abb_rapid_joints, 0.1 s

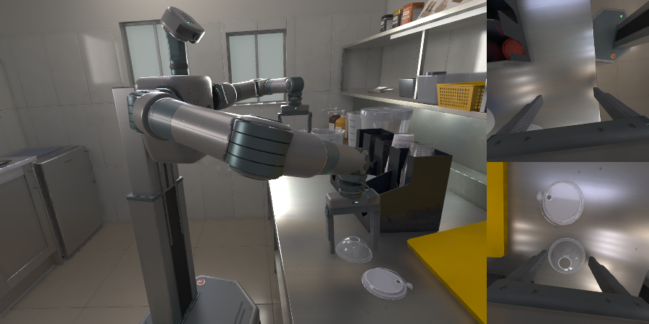R joints 85 35 -105 95 -99 70 -41, 639 -186 20, 7 2 -100, -97 -24 -7, 106. L joints 104 80 -99 131 -85 92 -26, 417 420 197, 0 0 -100, -97 -24 0, 128. Torso joints 757. Base. Camera 543 -890 494, -28 91 -30, 96 27 -6
T_ROB_R: MoveAbsJ [85.0,35.0,-104.7,95.4,-99.5,70.0,-40.9], vmax, fine, tool0;
T_ROB_R: g_MoveTo 105.9;
T_ROB_L: MoveAbsJ [104.2,80.3,-99.3,130.6,-85.3,92.1,-25.7], vmax, fine, tool0;
T_ROB_L: g_MoveTo 127.9;
Set_torso [757.1];
Set_base [0.0,0.0,0.0];

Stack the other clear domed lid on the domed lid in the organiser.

T_ROB_R: MoveAbsJ [84.8,35.0,-104.8,95.5,-99.8,69.8,-40.8], vmax, fine, tool0;
